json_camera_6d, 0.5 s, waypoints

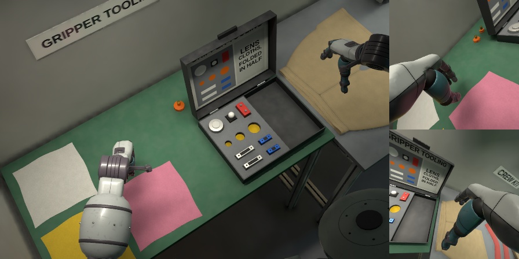R 464 -193 1422, 4 49 87, -27 -83 48, 119, tips 21 -14 152, 30 130 154, 6 130 155. L -228 128 1532, 5 50 87, 18 85 -50, 34, tips 21 -31 153, 30 -85 155, 6 -85 155. Base. Camera 1490, -4 -49 -87
{"right": {"position": [0.464, -0.193, 1.422], "rotation": [-0.962, 0.255, -0.098, -0.270, -0.833, 0.483], "gripper": 0.119, "thumb": [0.021, -0.014, 0.152], "index": [0.030, 0.130, 0.154], "middle": [0.006, 0.130, 0.155]}, "left": {"position": [-0.228, 0.128, 1.532], "rotation": [0.983, -0.179, 0.047, 0.178, 0.849, -0.497], "gripper": 0.034, "thumb": [0.021, -0.031, 0.153], "index": [0.030, -0.085, 0.155], "middle": [0.006, -0.085, 0.155]}, "base": [0.000, 0.000, 0.000]}

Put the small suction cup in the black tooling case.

{"right": {"position": [0.464, -0.193, 1.422], "rotation": [-0.962, 0.255, -0.098, -0.270, -0.833, 0.483], "gripper": 0.119, "thumb": [0.021, -0.014, 0.152], "index": [0.030, 0.130, 0.154], "middle": [0.006, 0.130, 0.155]}, "left": {"position": [-0.264, 0.142, 1.553], "rotation": [0.989, -0.145, 0.030, 0.141, 0.859, -0.492], "gripper": 0.034, "thumb": [0.021, -0.031, 0.153], "index": [0.030, -0.085, 0.155], "middle": [0.006, -0.085, 0.155]}, "base": [0.000, 0.000, 0.000]}
